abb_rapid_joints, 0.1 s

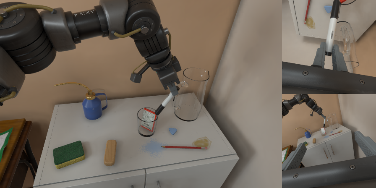R joints 69 42 -40 144 -44 -15 -68, 414 -36 332, 30 95 -7, 95 -31 -5, 110. L joints -37 116 39 71 -67 13 94, 561 677 223, 46 11 -88, -3 99 11, 16. Torso joints 600. Camera 353 228 572, 17 77 -61, 98 -19 4
T_ROB_R: MoveAbsJ [68.9,42.1,-39.6,143.8,-44.2,-14.6,-67.9], vmax, fine, tool0;
T_ROB_R: g_MoveTo 110.0;
T_ROB_L: MoveAbsJ [-37.0,116.2,38.6,70.9,-67.0,12.9,94.4], vmax, fine, tool0;
T_ROB_L: g_MoveTo 15.7;
Set_torso [600.0];

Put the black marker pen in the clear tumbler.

T_ROB_L: MoveAbsJ [-36.4,112.6,38.0,74.9,-65.9,10.0,94.9], vmax, fine, tool0;
T_ROB_L: g_MoveTo 8.9;
